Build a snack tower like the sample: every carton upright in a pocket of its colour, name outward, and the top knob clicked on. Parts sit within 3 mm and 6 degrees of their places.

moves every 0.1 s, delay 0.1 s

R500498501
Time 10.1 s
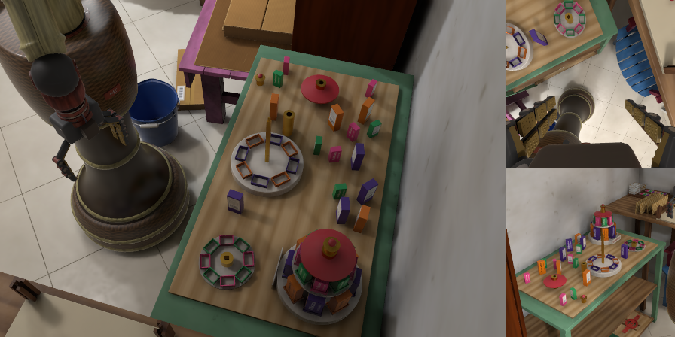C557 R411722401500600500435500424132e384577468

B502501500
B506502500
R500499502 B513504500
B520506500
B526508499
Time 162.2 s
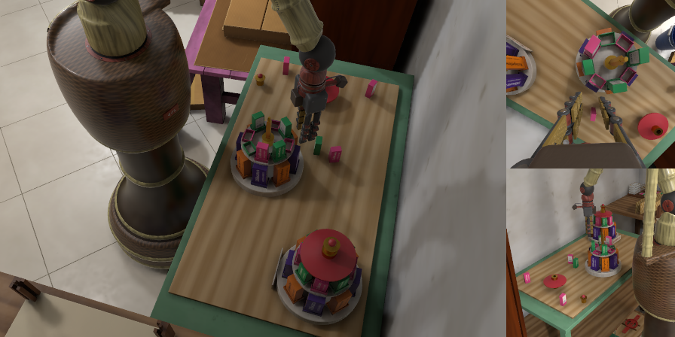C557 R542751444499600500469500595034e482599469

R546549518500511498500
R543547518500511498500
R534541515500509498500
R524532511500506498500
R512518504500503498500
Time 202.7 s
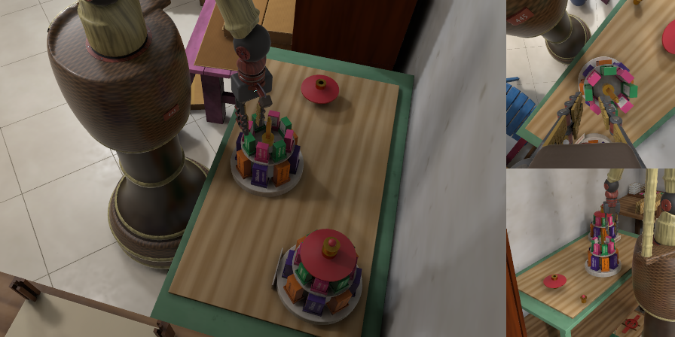C557 R502738444500600500590500543034e455583472

R531483541501529501500
R537499548501534500500
R539514552500536500500
R538523551500536500500
R536529550501536500500
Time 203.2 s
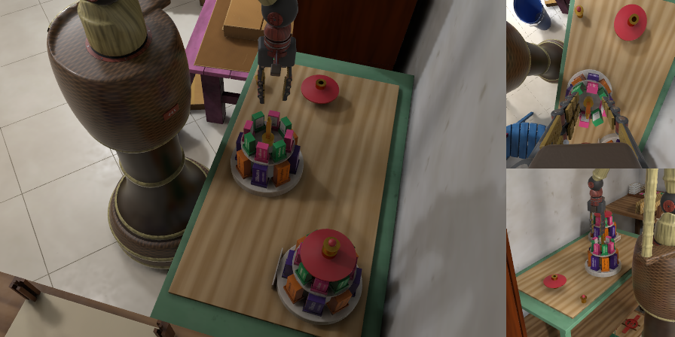C557 R520735466499600499600501491048e459581483

R535531549501536499500
R535532549501535498500
R535532549500535498500
R535533549500535499500
R536533549501535499500
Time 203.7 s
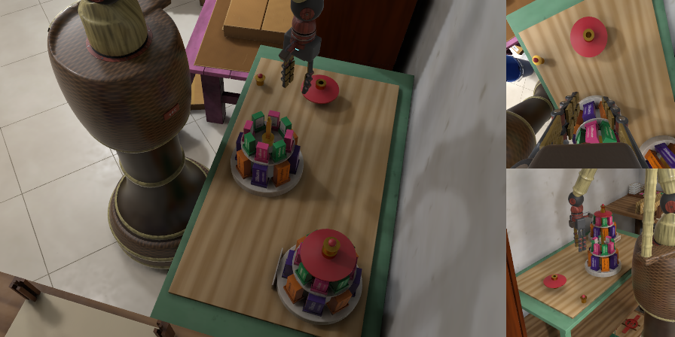C557 R538751490499600499576500436048e478593493

R536533549501535499500
R535532549501535499500
R534532548500534499500
R531532544500531499500
R524528533501524499500
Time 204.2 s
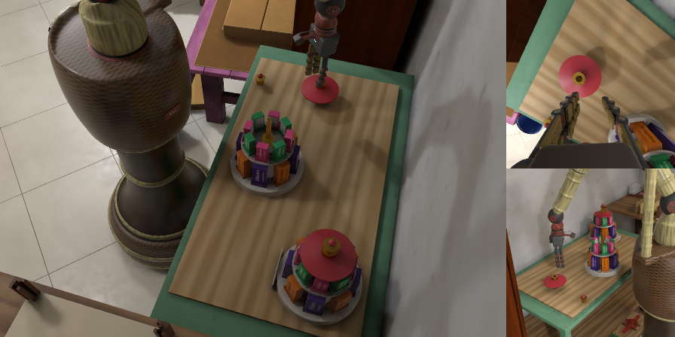C557 R557768514499600499527500404048e494611506

R515522522501516498500
R506513510501508498500
R500505504
R498500500
hold
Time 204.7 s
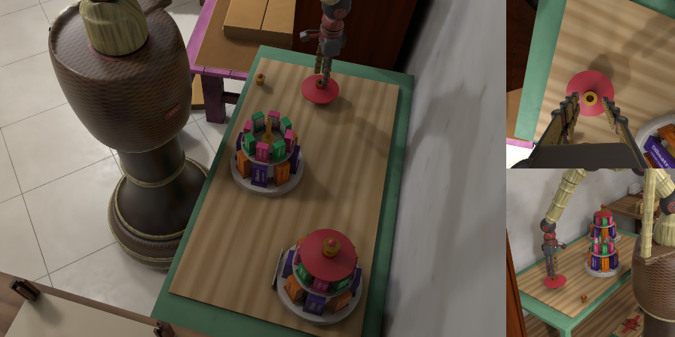C557 R562776522500600500508500400048e500622512

hold
hold
hold
R499500500
R498504500
R498511500
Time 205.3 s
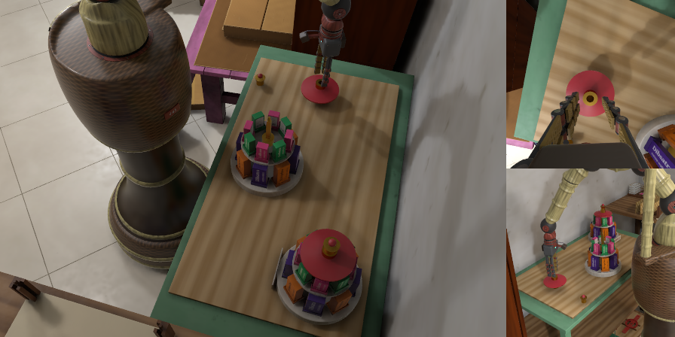C557 R563776522500600500508500400048e500622512

R498516501500500500483
R499514501
R499508500
hold
hold
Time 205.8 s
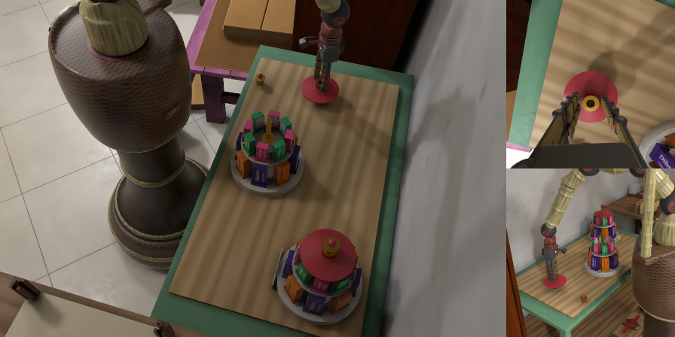C557 R563783522500600500508500400043e503627513

R498498500
hold
hold
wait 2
R499497500
R498494499
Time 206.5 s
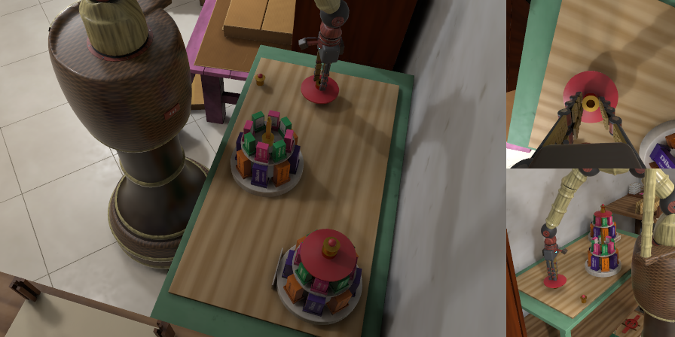C557 R562783522500600500508500400033e503627513

R494485493
R489475486500501500500
R483463474
R476457465500501500500
R472454458500501500500
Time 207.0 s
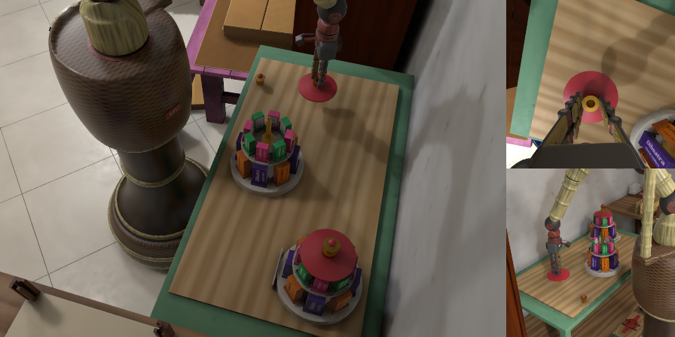C557 R558773515500600500507500400033e499619509

R470454456500502501500
R470454456
R470454456499501501500
R470454456499501501500
R470454455499502501500
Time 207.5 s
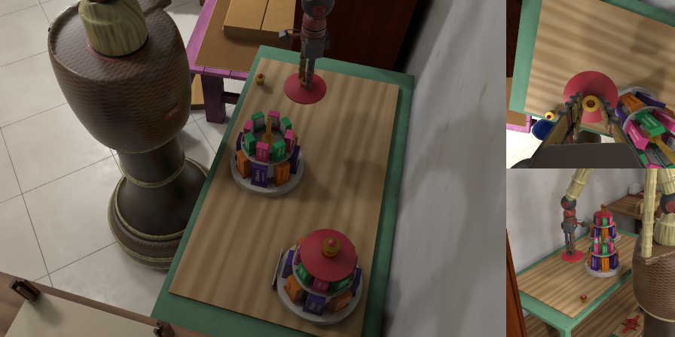C557 R543751493501600501505501400033e483598497

R469455455
R469455454499501501500
R469455454499501501500
R469456454500502501500
R469460454
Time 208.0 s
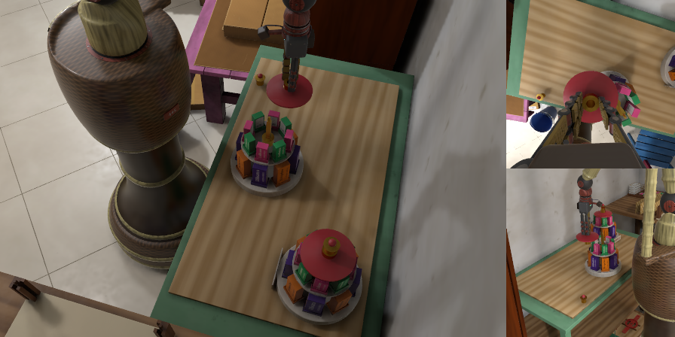C557 R528729471501600500503500400033e463582487

R469465454499502501500
R472475459
R478484467499501501500
R487493480
R494497491
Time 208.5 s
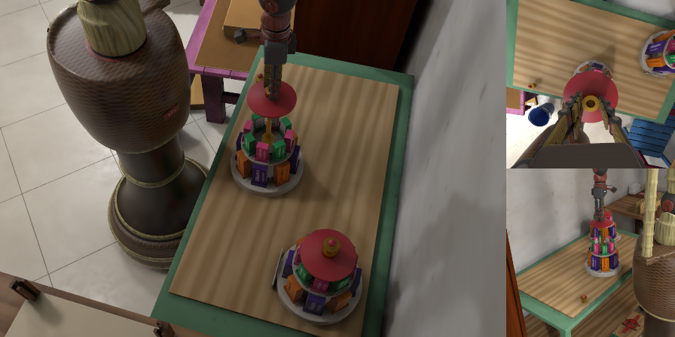C557 R515716451500600501500501400033e448574482

R498499498
Re507495496
hold
R498498499
hold
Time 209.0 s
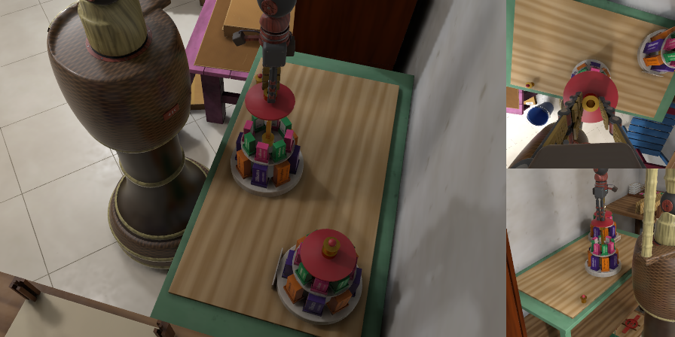C557 R515716450500600500500500400033e448573481

hold
R498503500
R498508500
R498512500e512504495
R499510500e512504495
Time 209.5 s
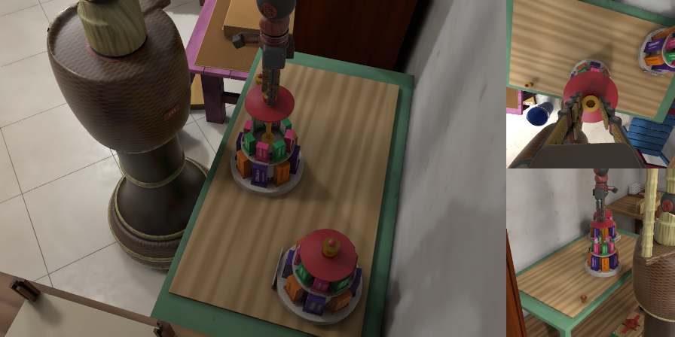C557 R515719450500600500500500400033e449573480

R499506500e508503496
R499501500500500499500
hold
hold
hold
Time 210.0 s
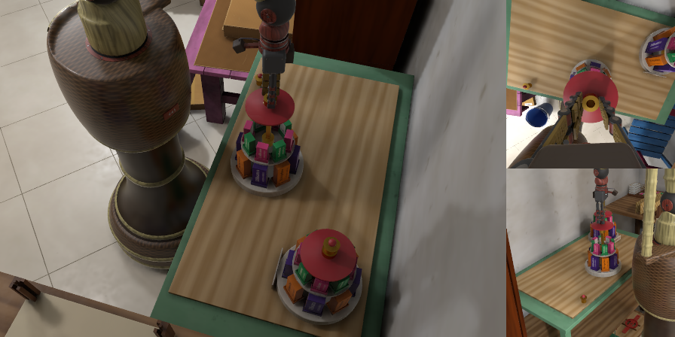C557 R515722450500600500500500400033e451574479

R498499500
R498502500
R498504500
R498504500
R499503500
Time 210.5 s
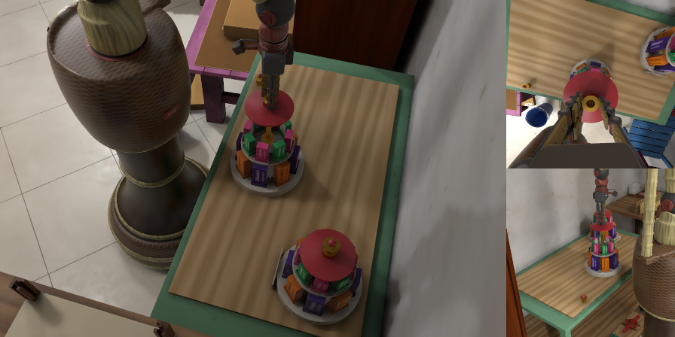C557 R515723450500600500500500400033e452575479

R498504500
R498504500
R498504500
R498504500
R498504500
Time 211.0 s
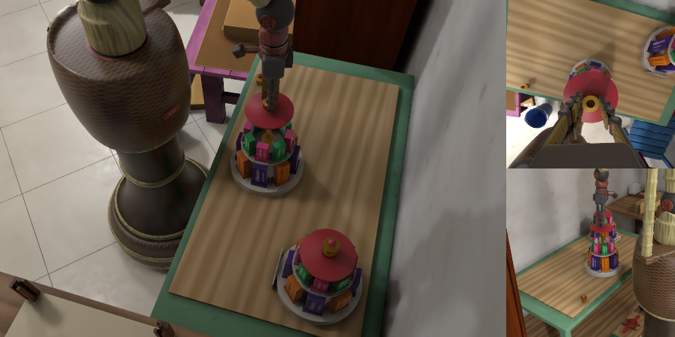C557 R515726450500600500500500400033e453576478

R499504500
R499504500
R499503500
hold
hold
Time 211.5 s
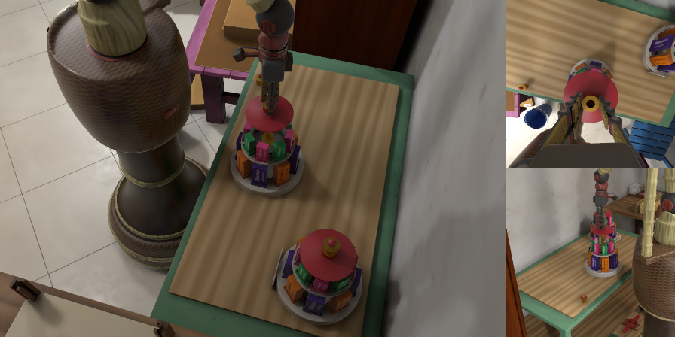C557 R515729450500600500500500400033e455577477

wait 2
R498500500
R498503500
R498513500
R499523499
R498530500
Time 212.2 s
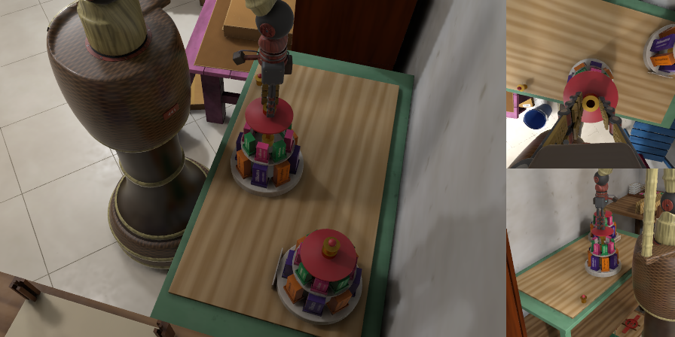C557 R515732450500600500500500400033e456578477

R499529500
R498522500
R498514500
R498505500
hold
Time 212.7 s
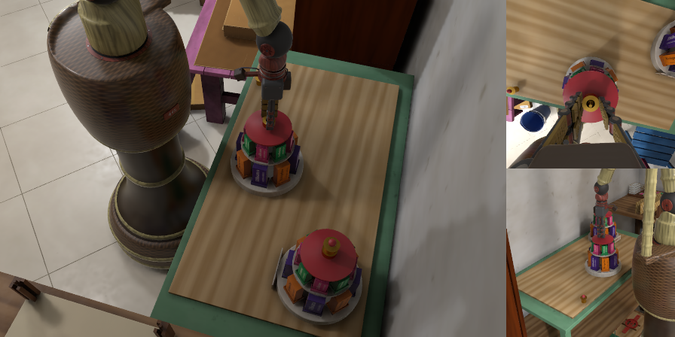C557 R515745450500600500500500400033e464586473

hold
R499499500500500500515
R499499500
hold
hold
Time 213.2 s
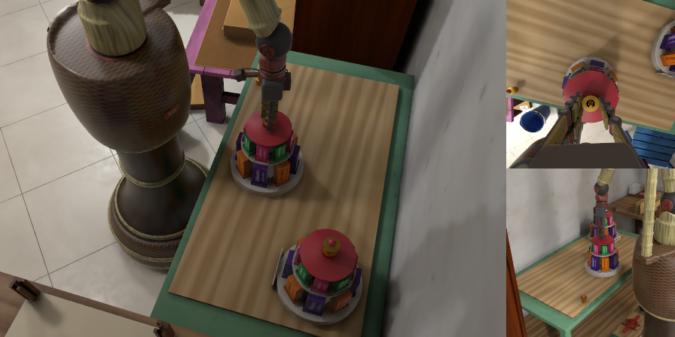C557 R515745450500600500500500400034e465586473

hold
hold
hold
R498497500
R498493500
R498481503
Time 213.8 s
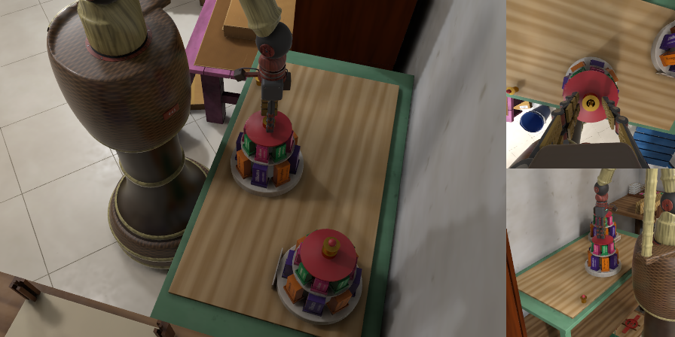C557 R515745450500600500500500400048e465586473

R498470509500500500503
R498467526500500500503
R496476543500500500503
R496495557500500500503
R496514562500500500503
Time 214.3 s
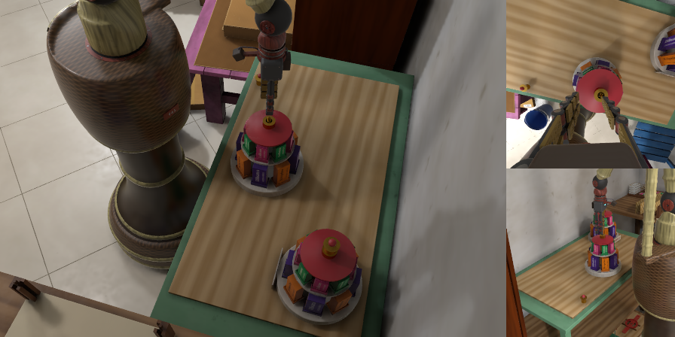C557 R514733459500600500500500400048e457579481

R495530563501500500503
R496537561501500500503
R495540561
R494540561
R494540561
